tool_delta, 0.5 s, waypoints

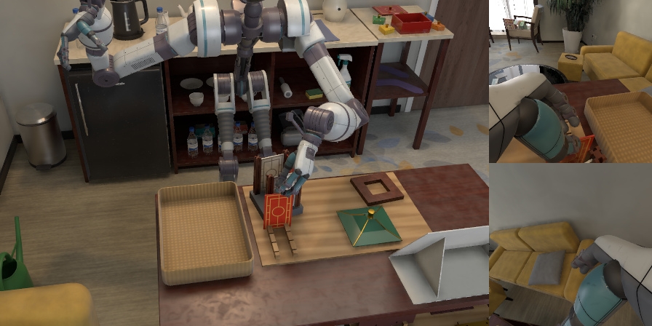R -557 758 1610, 45 58 -68, -89 29 -34, 119, tips 21 -14 152, 30 130 154, 6 130 155. L 135 1038 1233, -56 82 -10, -17 0 98, 14, tips 22 -40 153, 33 -75 155, 9 -75 154. Base. Camera 2015, 1 61 79, 100 -1 0

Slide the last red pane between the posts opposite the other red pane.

R500500500500499500500 L478500532500500500501t500501500m500501500 B500500500
